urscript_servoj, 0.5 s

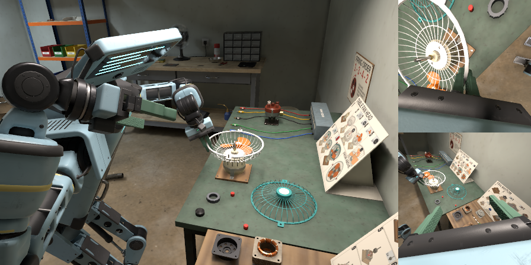R joints 32 80 69 126 -64 91 -11, 318 -383 1272, 77 44 -46, 63 -67 40, 110. L joints 114 35 -85 126 -114 94 2, 461 108 931, 38 -1 -92, -92 -4 -38, 6. Torso joints 390. Base. Camera 394 -870 1467, 3 90 -43, 100 -5 -4
servoj([0.5499, 1.3935, 1.2068, 2.1994, -1.1136, 1.5925, -0.1931]) # right
rq_move(0) # right
servoj([1.9874, 0.6039, -1.4835, 2.1961, -1.9872, 1.6386, 0.0268]) # left
rq_move(241) # left
set_torso([0.390])
set_base([0.000, 0.000, 0.0000])

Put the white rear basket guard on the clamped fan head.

servoj([1.9832, 0.6037, -1.4869, 2.1972, -1.9946, 1.6373, 0.0296]) # left
rq_move(185) # left
